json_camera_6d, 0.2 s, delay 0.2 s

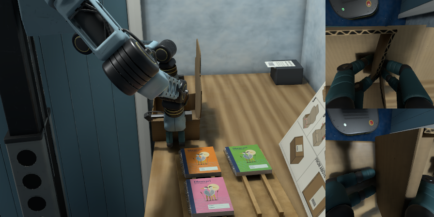R 42 98 1273, 6 68 73, -1 -73 69, 15, tips 19 -15 109, 19 16 109, -19 16 110, -19 -15 109. L 48 -4 1460, 18 88 44, 5 -46 89, 0, tips 18 -4 123, 19 -18 131, -19 -5 131, -19 9 132. Base. Camera 610, -5 -91 -40
{"right": {"position": [0.042, 0.098, 1.273], "rotation": [-0.998, 0.047, 0.038, -0.008, -0.728, 0.685], "gripper": 0.015, "thumb": [0.019, -0.015, 0.109], "index": [0.019, 0.016, 0.109], "middle": [-0.019, 0.016, 0.110], "ring": [-0.019, -0.015, 0.109]}, "left": {"position": [0.048, -0.004, 1.460], "rotation": [-0.982, 0.140, 0.128, 0.051, -0.457, 0.888], "gripper": 0.000, "thumb": [0.018, -0.004, 0.123], "index": [0.019, -0.018, 0.131], "middle": [-0.019, -0.005, 0.131], "ring": [-0.019, 0.009, 0.132]}, "base": [0.000, 0.000, 0.000]}

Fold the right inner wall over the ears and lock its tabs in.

{"right": {"position": [0.042, 0.115, 1.270], "rotation": [-0.998, 0.042, 0.041, 0.003, -0.658, 0.753], "gripper": 0.001, "thumb": [0.019, -0.015, 0.108], "index": [0.019, 0.013, 0.109], "middle": [-0.019, 0.013, 0.109], "ring": [-0.019, -0.015, 0.108]}, "left": {"position": [0.048, 0.003, 1.464], "rotation": [-0.980, 0.148, 0.132, 0.047, -0.473, 0.880], "gripper": 0.000, "thumb": [0.019, -0.016, 0.113], "index": [0.019, -0.012, 0.131], "middle": [-0.019, 0.008, 0.124], "ring": [-0.019, -0.009, 0.124]}, "base": [0.000, 0.000, 0.000]}
